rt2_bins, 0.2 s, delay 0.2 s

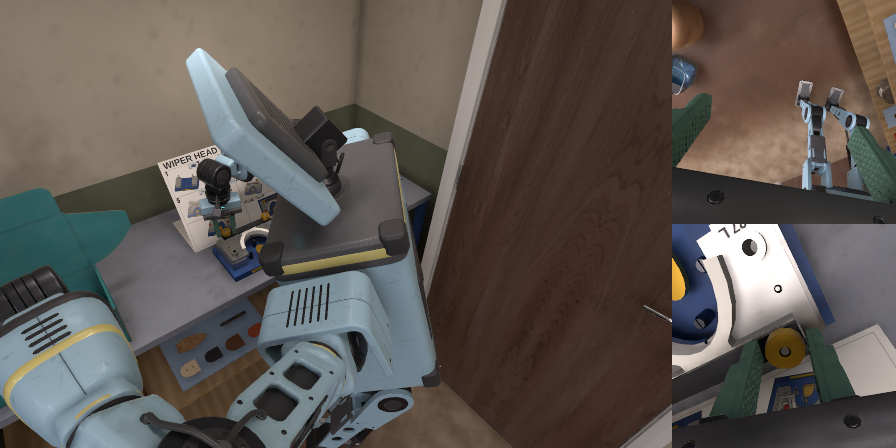R 386 -295 955, -1 0 -100, 90 44 -1, 36. L 384 340 1185, 0 0 -100, 0 -100 0, 110. Base. Camera 31 620 1770, 1 -77 -64, -100 -4 3

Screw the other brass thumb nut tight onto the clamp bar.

0 128 128 128 129 128 211 172 128 128 128 128 128 128 0 128 128 128
